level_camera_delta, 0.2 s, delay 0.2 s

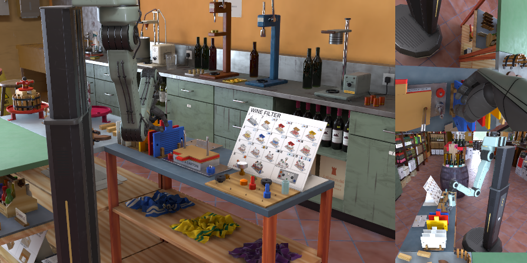R -168 602 2277, 62 73 29, -77 63 10, 12, tips 20 41 149, 30 72 150, 9 72 150, -13 48 80. Base. Camera 763, 0 27 96, 100 1 0

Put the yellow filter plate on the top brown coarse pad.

R474468563501534540500t500499500i500500500m500500500r500500500 B500500500
